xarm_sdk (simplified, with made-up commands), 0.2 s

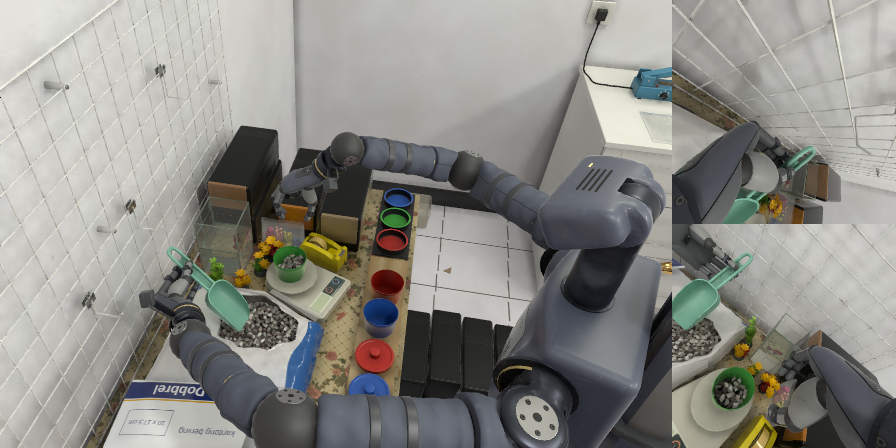R 678 -113 188, 4 4 -100, 93 37 5, 44, tips 15 18 124, 24 76 125, 6 76 125, -10 40 66, -22 39 60. L 770 162 203, 36 -93 6, -76 -25 60, 0, tips 15 -38 124, 20 -53 125, 4 -51 126, -13 -48 120, -27 -48 108. Base. Camera 125 691 1044, 36 -65 -67, -86 -50 3
right.set_servo_cartesian([677.8, -113.4, 188.2, 176.9, -1.2, 111.6])
right.set_gripper_position(386)
right.move_thumb(15.1, 17.8, 124.1)
right.move_index(23.5, 76.2, 125.2)
right.move_middle(6.4, 76.5, 124.7)
right.move_ring(-10.0, 40.3, 66.4)
right.move_little(-21.7, 39.3, 60.0)
left.set_servo_cartesian([770.1, 162.2, 203.2, 84.3, -53.0, 25.4])
left.set_gripper_position(0)
left.move_thumb(15.3, -38.4, 124.2)
left.move_index(20.4, -53.1, 125.4)
left.move_middle(4.3, -50.8, 125.6)
left.move_ring(-12.7, -47.6, 120.5)
left.move_little(-27.0, -47.8, 108.3)
base.move(0.0, 0.0, 0.0)

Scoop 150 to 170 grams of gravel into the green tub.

right.set_servo_cartesian([677.5, -113.2, 188.2, 176.9, -1.2, 111.6])
right.set_gripper_position(388)
right.move_thumb(15.2, 17.4, 124.1)
right.move_index(23.5, 76.3, 125.1)
right.move_middle(6.4, 76.6, 124.8)
right.move_ring(-10.1, 40.3, 66.5)
right.move_little(-21.5, 39.3, 60.1)
left.set_servo_cartesian([769.8, 152.4, 183.8, 84.6, -54.8, 20.7])
left.move_thumb(17.3, -67.3, 111.0)
left.move_index(19.6, -36.0, 117.5)
left.move_middle(4.1, -43.9, 122.4)
left.move_ring(-10.7, -39.9, 117.0)
